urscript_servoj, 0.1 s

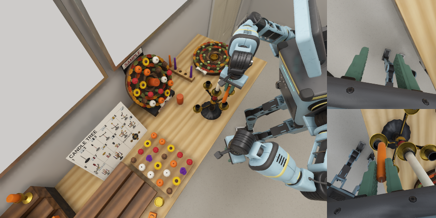R joints 146 -2 -93 65 -60 99 19, 483 60 369, 0 1 -100, 76 -65 -1, 14. L joints 128 57 -84 92 -83 105 -137, 519 361 270, 0 0 -100, 10 -99 0, 44. Torso joints 416. Base. Camera 750 533 1113, 8 -46 -88, -99 3 -11
servoj([2.5521, -0.0301, -1.6304, 1.1345, -1.0461, 1.7200, 0.3269]) # right
rq_move(222) # right
servoj([2.2261, 0.9879, -1.4724, 1.6044, -1.4456, 1.8368, -2.3980]) # left
rq_move(152) # left
set_torso([0.416])
set_base([0.000, 0.000, 0.0000])

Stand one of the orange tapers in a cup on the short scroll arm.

servoj([2.5437, -0.0342, -1.6263, 1.1602, -1.0457, 1.7057, 0.3542]) # right
rq_move(254) # right
servoj([2.2245, 0.9876, -1.4732, 1.6044, -1.4460, 1.8358, -2.3978]) # left
set_base([0.000, 0.000, -0.0002])
